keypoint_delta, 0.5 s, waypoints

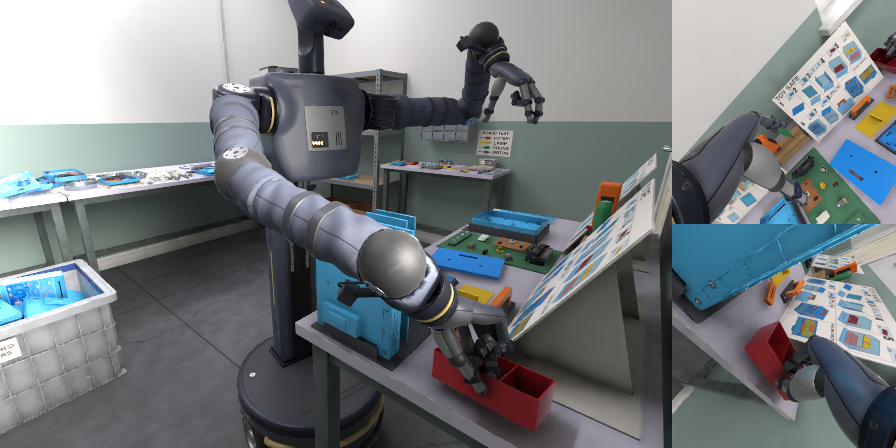R 187 330 366, 35 88 -32, 67 1 75, 0, tips 14 41 124, 20 53 126, 4 53 124, -10 41 64, -21 39 57. L 422 3 877, 0 100 0, -57 0 82, 96, tips 15 12 123, 23 -106 124, 6 -106 125, -10 -40 66, -22 -39 59. Base. Camera 381, 0 30 96, 100 1 0

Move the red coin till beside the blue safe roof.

R495393508497500497503500504t508542473i498475485m499480487r500500495l501501496 L500500500t500500500i500500500m500500500r500500500l500500500 B500500500
